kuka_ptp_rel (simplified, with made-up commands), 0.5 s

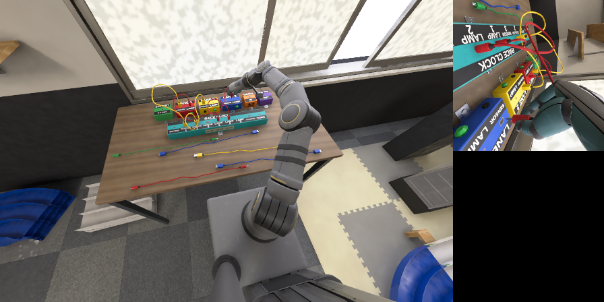R joints 38 57 45 57 14 57 -121, 657 -27 114, 53 6 -85, 0 100 7, 1, tips 12 30 105, 13 49 106, 6 38 53. Torso joints 468. Base. Camera 8 143 626, 52 -11 -85, -21 -98 0

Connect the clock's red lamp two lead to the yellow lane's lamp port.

PTP_REL {A1 -11.59, A2 5.36, A3 -2.32, A4 -8.05, A5 -2.26, A6 -3.74, A7 5.27}
GRIP(0.5)
